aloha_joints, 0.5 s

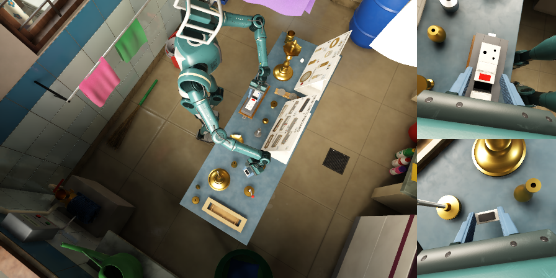R joints 46 46 -48 45 -138 96 133, 419 -574 829, -39 -33 -86, -64 77 0, 44. L joints 74 18 -109 86 -78 42 -53, 396 -49 845, -17 -49 -85, -94 35 -1, 56. Torso joints 468. Base. Camera 323 -883 2437, -11 29 -95, 98 17 -6
[1.286, 0.319, -1.903, 1.500, -1.369, 0.739, -0.928, 0.51, 0.798, 0.809, -0.835, 0.785, -2.414, 1.668, 2.323, 0.40, 0.468, 0.000, 0.000, 0.000]

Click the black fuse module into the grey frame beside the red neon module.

[1.373, 0.576, -1.993, 1.712, -1.528, 0.570, -0.557, 0.51, 0.677, 0.964, -0.877, 1.331, -2.407, 1.724, 2.269, 0.35, 0.467, 0.000, 0.000, 0.000]
